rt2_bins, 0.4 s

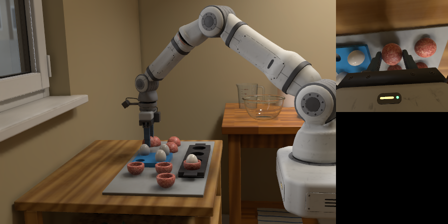R 623 -303 50, 1 0 -100, 1 -100 0, 53. Base. Camera 267 1190 440, 18 -97 -18, -98 -18 -4

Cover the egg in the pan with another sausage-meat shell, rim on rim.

0 90 177 158 128 128 120 135 128 128 128
